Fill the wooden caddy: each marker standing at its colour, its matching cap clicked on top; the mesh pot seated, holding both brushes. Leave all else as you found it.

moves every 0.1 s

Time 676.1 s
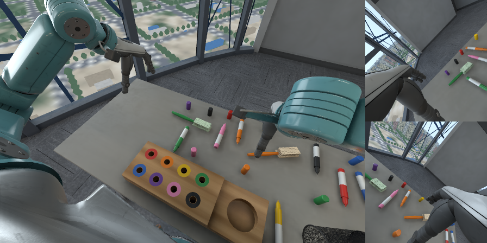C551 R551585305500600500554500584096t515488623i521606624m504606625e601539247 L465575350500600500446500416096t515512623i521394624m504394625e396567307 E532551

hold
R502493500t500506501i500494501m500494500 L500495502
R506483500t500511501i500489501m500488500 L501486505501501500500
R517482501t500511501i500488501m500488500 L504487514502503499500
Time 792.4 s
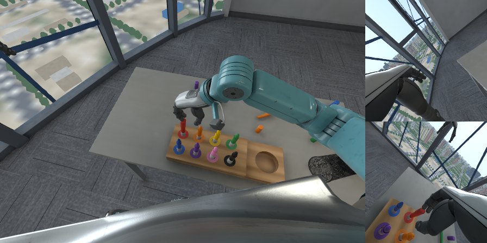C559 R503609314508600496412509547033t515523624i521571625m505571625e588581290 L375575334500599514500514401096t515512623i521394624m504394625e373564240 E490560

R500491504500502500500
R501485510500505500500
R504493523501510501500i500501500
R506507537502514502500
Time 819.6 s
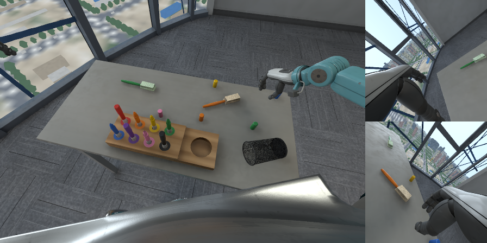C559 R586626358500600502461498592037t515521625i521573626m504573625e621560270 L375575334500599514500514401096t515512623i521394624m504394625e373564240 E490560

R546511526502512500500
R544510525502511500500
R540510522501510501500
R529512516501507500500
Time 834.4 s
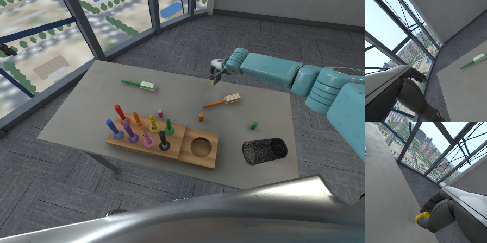C559 R533637385499600506477494597012t516532624i521557624m504561625e582565304 L375575334500599514500514401096t515512623i521394624m504394625e373564240 E490560

R464480466499495500500t500508498m500496499
R462481464499494500500e505496500
R462482463500494500500e501496502
R462482463500494500500t500507498
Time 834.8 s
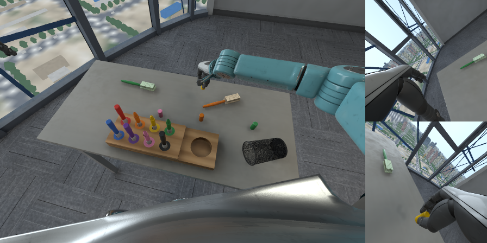C559 R518628370498600506470494595011t516533624i522557625m504561625e585564304 L375575334500599514500514401096t515512623i521394624m504394625e373564240 E490560

R461482463499494500500t500506498i499497499
R461481464499494500500t500505499i499498499
R461481464500495500500t500504499
R462482464500495500500i500498500m500497499e483499507
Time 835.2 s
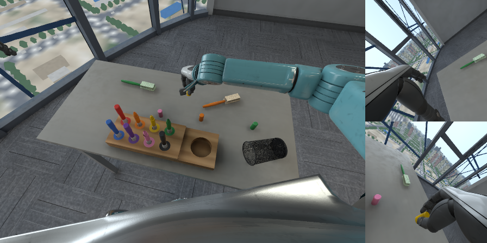C559 R501620354498600505462494592011t516532624i521557624m504560625e581564305 L375575334500599514500514401096t515512623i521394624m504394625e373564240 E490560

R462482464499494500500t499504499e480498508
R462482464499494500500e476499507
R461481464500494500500t499503499i500499499m501498499e473499506
R462482464500494500500e470499506
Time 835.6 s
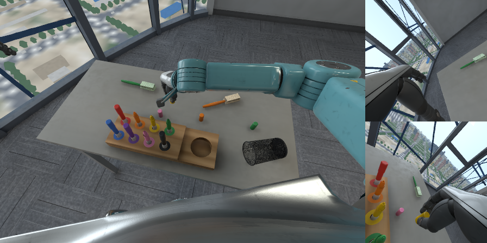C559 R485612339498600505454494589012t515532624i521557625m504560625e571564308 L375575334500599514500514401096t515512623i521394624m504394625e373564240 E490560

R464483465499495500500t499502500i500501500e469499505
R467485468499495500500t500503499i500499500e469499504
R474493476500496500500t500506499i500498500m500497499e476501501
R484503485500497500500t500505499e484503499
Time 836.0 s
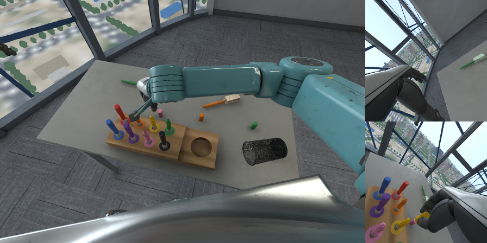C559 R471607326497600505448495585012t515532624i521557625m504561625e559564310 L375575334500599514500514401096t515512623i521394624m504394625e373564240 E490560

R493505493
Rt500503499
Rt499502499i500499499m500498499
Rt499501500i499500500
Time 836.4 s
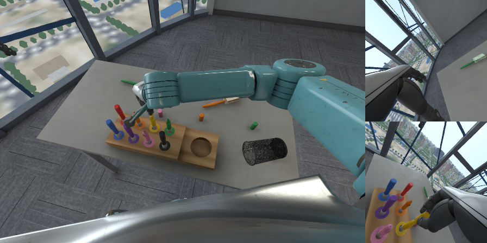C559 R469608324497600504447495585012t515532624i521557625m504561625e557564309 L375575334500599514500514401096t515512623i521394624m504394625e373564240 E490560

Rt500501500i500501500
R500503500500500501500t500504499i500499500
R500506499501500502500
R501509499
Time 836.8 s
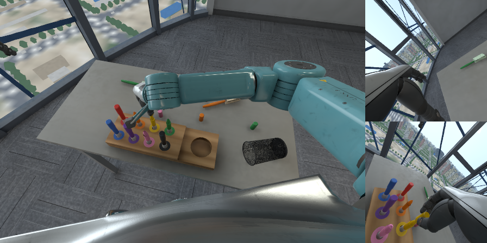C559 R469609324496600505447494585012t515532624i521557625m504561625e558565309 L375575334500599514500514401096t515512623i521394624m504394625e373564240 E490560

R501511500t500503500
R500512501
R500511500
R500510500t500502500
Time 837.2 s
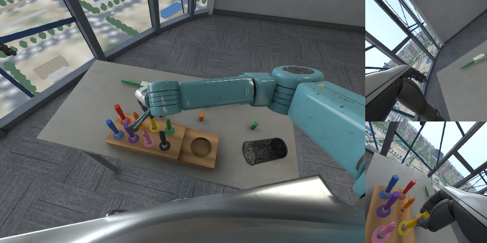C559 R469614324495600505447493585013t515531625i521557625m504561625e558568308 L375575334500599514500514401096t515512623i521394624m504394625e373564240 E490560

R500509500t500501500i499500500m500499500
R500506500t500501500i499500500
R500503500t500500499i500501500m500501500
Rt500499500i501501500
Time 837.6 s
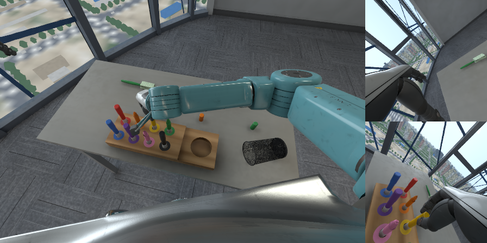C559 R469616324495600505447493585014t515531625i521558625m504561625e558569307 L375575334500599514500514401096t515512623i521394624m504394625e373564240 E490560

Rt500498500i501502500m500502500
Rt500497500i500503500m500503500
Rt500494500i500508500m500506500
Rt500494500i500510500m500507500
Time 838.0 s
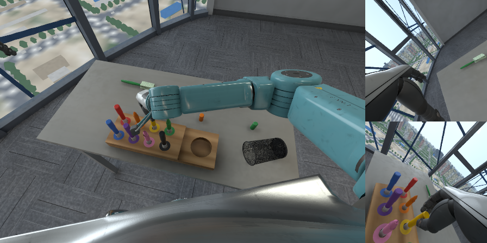C559 R470617324495600505447493585021t515527625i521562625m504565625e558569307 L375575334500599514500514401096t515512623i521394624m504394625e373564240 E490560

Ri500508500
Ri500505500
hold
R500493500
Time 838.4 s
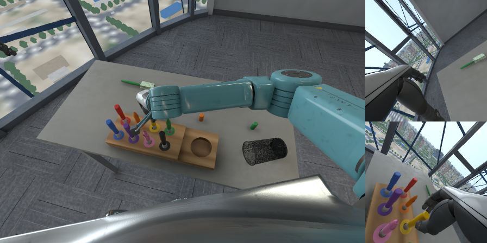C559 R470617324495600505447493585032t515523625i521570625m504570625e558569307 L375575334500599514500514401096t515512623i521394624m504394625e373564240 E490560

R500481500
R501477498498500499500
R504483494495500496500
R506492492492500494500e496489505
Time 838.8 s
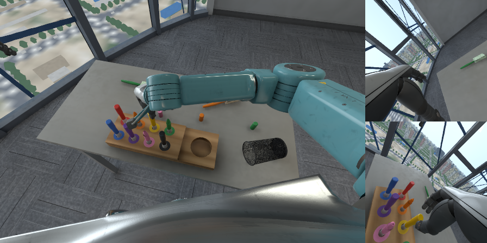C559 R470609322498600502447497585032t515523625i521570625m504570625e558566309 L375575334500599514500514401096t515512623i521394624m504394625e373564240 E490560

R506499491491500493500
R505504493493500495500
R502507497
R501509499
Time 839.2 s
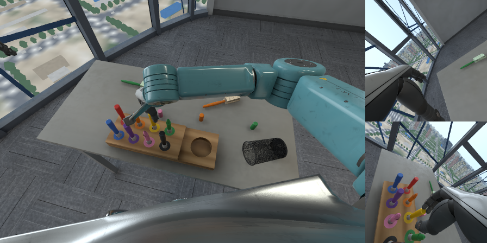C559 R473610319504600492447509585032t515523625i521570625m504570625e557564309 L375575334500599514500514401096t515512623i521394624m504394625e373564240 E490560

R501510499
R501512499
R502516498
R503517498i500502501m500503501
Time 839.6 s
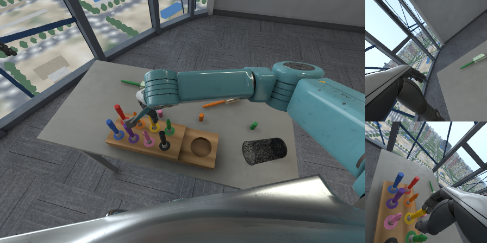C559 R472612320503600494447506585029t515523625i521567624m504567624e557566309 L375575335500599514500514401096t515512623i521394624m504394625e373564240 E490560

Ri500504502m500505502
R503509499
R503497500i500507503m500507503
R502491501m500507503
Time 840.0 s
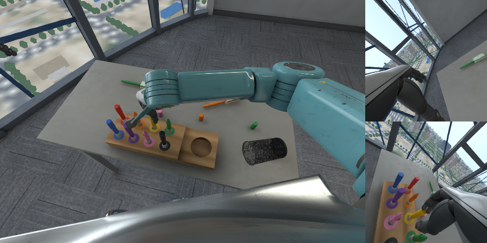C559 R473611319504600494447507585032t515523625i521570626m504571625e557566309 L375576335500599514500514401096t515512623i521394624m504394625e373564240 E490560

R500492501i500504501m500503501
Ri500499499m500498499
Ri500498499
Ri500498499
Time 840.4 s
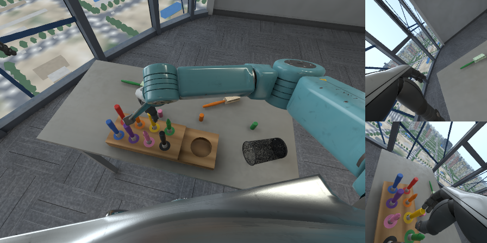C559 R473609319504600493447509585034t515523625i521571626m504572626e557565309 L375575334500599514500514401096t515512623i521394624m504394625e373564240 E490560

R502495501t500498500i500502500m500501500
R506487502i500502500
R516491507501498501500e518492503
R528506513502497502500e534497499
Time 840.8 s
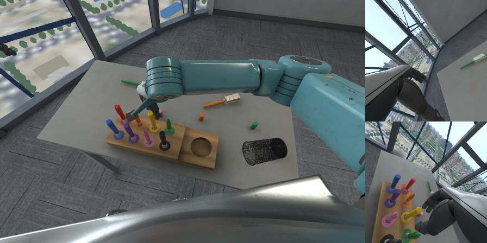C559 R476606321504600493446508584036t515521625i521573626m504572626e561562310 L375575334500599514500514401096t515512623i521394624m504394625e373564240 E490560

R537519516503496502500
R540525516503496502500
R541526517503495502500
R541526517503495502500
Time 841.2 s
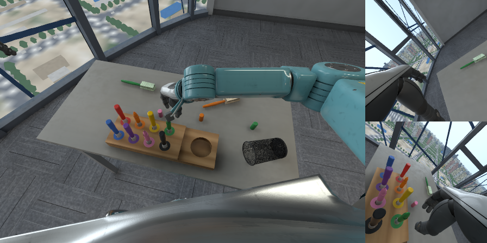C559 R492615328501600498441502581037t515521625i521573626m504572626e580564306 L375575334500599514500514401096t515512623i521394624m504394625e373564240 E490560

R541526518503496502500
R541526518503496502500e537497483
R539525517502496502500
R537523515502496502500
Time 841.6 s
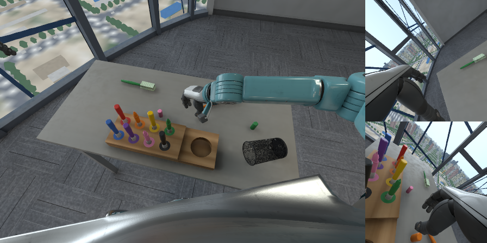C559 R509626335498600502436497577037t515521625i521573626m504572626e595564298 L375575334500599514500514401096t515512623i521394624m504394625e373564240 E490560

R530522512502497501500
R518520508502498501500
R508515504
hold
